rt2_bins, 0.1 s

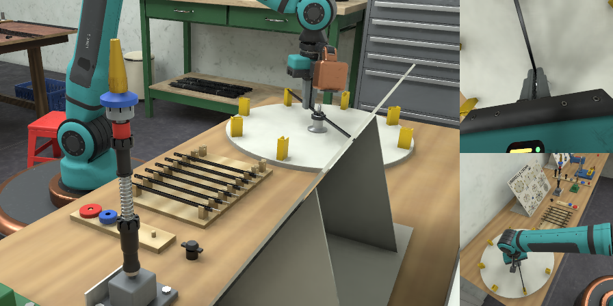R 645 317 51, 0 0 -100, 48 88 0, 4. Camera 1351 -613 403, -67 63 -39, 68 73 2

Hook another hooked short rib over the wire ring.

0 128 128 128 128 128 128 203
